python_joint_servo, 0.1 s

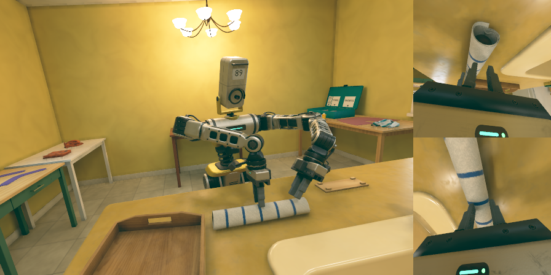R joints 108 22 -114 78 -77 73 -28, 543 -114 58, 14 -2 -99, -98 16 -14, 32. L joints 96 18 -100 59 127 -62 116, 581 6 78, 5 -58 -81, 99 -7 11, 22. Torso joints 400. Base. Camera 1116 -435 453, -94 25 -22, 27 96 -9
right.servo_j([1.887, 0.384, -1.991, 1.370, -1.342, 1.282, -0.496])
right.gripper.move(0.032)
left.servo_j([1.668, 0.319, -1.742, 1.031, 2.212, -1.081, 2.019])
left.gripper.move(0.022)
torso.move(0.400)
base.move(0.000, 0.000, 0.000)

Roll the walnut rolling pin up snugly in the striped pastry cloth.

right.servo_j([1.850, 0.335, -1.976, 1.210, -1.325, 1.307, -0.599])
left.servo_j([1.653, 0.274, -1.727, 0.933, 2.218, -1.114, 1.977])
